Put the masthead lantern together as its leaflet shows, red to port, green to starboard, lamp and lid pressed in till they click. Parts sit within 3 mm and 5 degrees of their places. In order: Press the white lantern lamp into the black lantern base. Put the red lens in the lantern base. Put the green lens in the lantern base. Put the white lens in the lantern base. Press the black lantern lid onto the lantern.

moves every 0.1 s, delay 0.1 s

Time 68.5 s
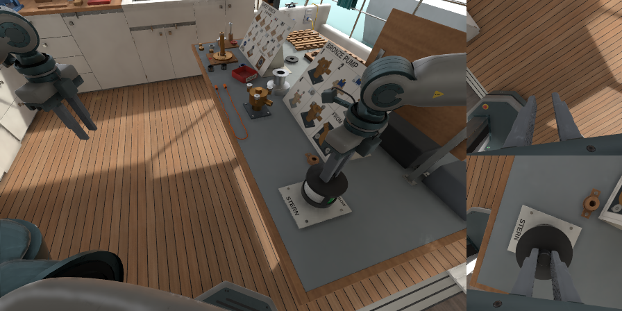C549 R562609327500600500587500549022e632517286 L392598358500600500514500599029e341546291

hold
R500505499
R500501499
R500498499
R499497499
R499496499
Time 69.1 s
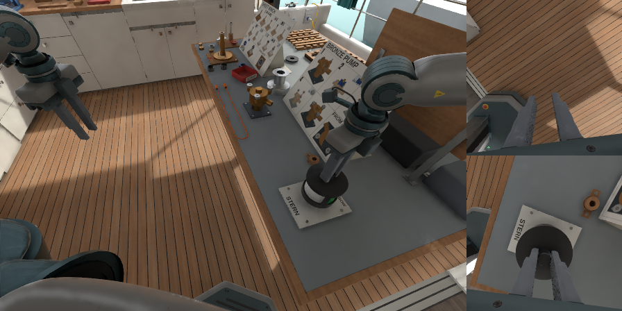C549 R562608327500600500587500549022e632517285 L392598358500600500514500599029e341546290

hold
hold
R499498499500500500538
R499499499
hold
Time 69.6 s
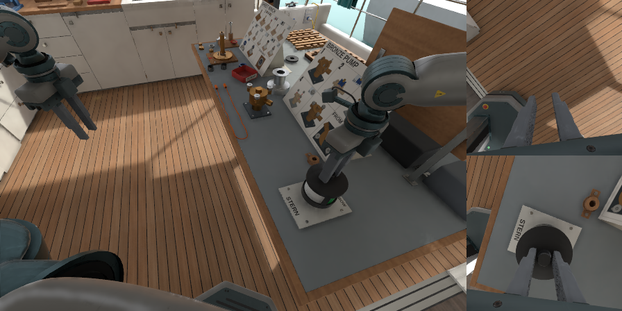C549 R562608327500600500587500549045e632517285 L392598358500600500514500599029e341545290

hold
hold
R500499499
R500488499
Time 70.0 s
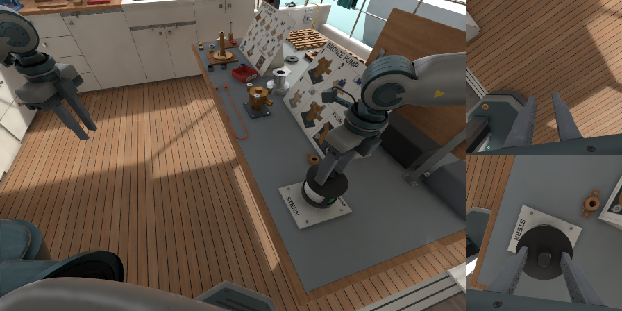C549 R562608327500600500587500549060e632517285 L392598358500600500514500599029e341545290

R500475499
R502463498e501480489
R506457495e503477484
R520457487e513480472
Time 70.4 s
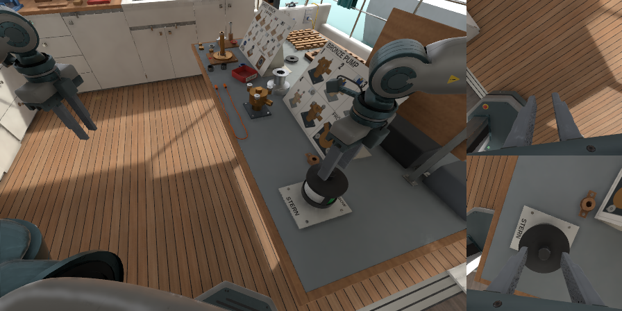C549 R562601327500600500587500549060e632514283 L392598358500600500514500599029e341545290

R535460478e526487458
R549465470e535494446
R555470466e537500441
R553475467e533504444
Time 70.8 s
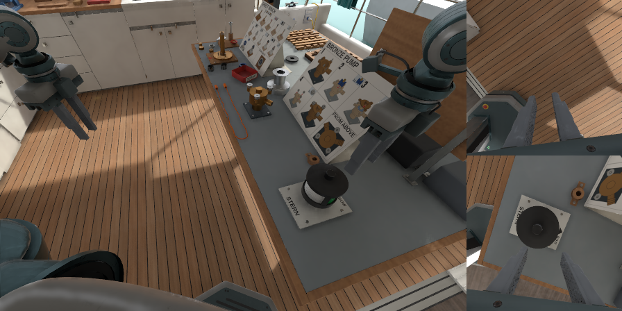C549 R574588320500600501587500549060e639508271 L392598358501600500514500599029e341545290

R545479471
R534484478
R524489484
R514493491
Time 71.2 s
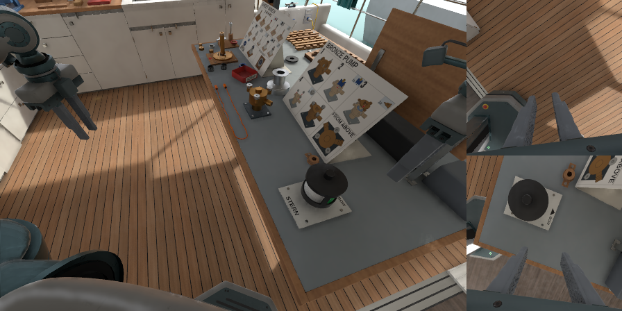C549 R588581312500600501587500549060e648510253 L392598358500600500514500599029e341546291

hold
hold
hold
R499500499
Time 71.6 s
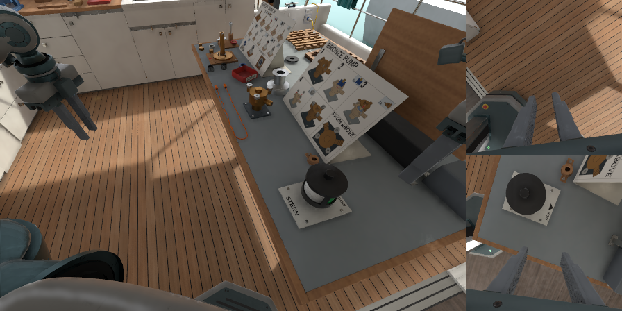C549 R591580310500600500587500549060e650510249 L392598358500600500514500599029e341546290

hold
hold
hold
hold
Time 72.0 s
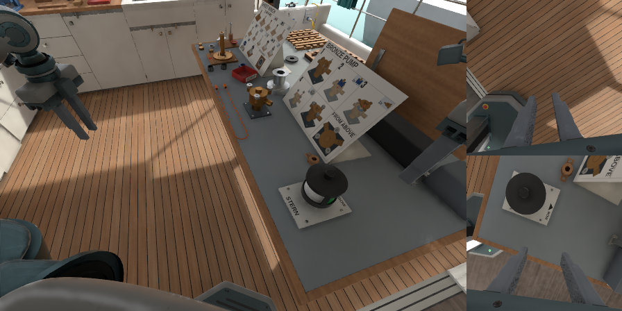C549 R591580310500600500587500549060e650510250 L392598358500600500514500599029e341546290

hold
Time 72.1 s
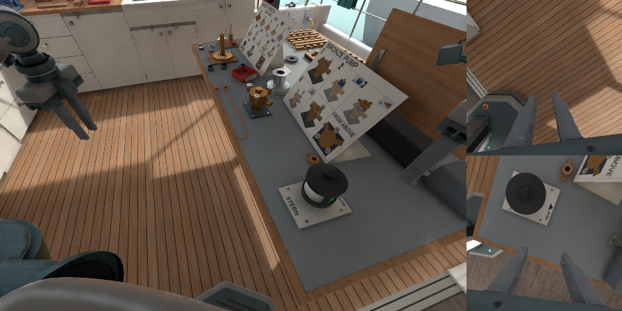C549 R591580310500600500587500549060e650510250 L392598358500600500514500599029e341546290

hold
R499499499
done
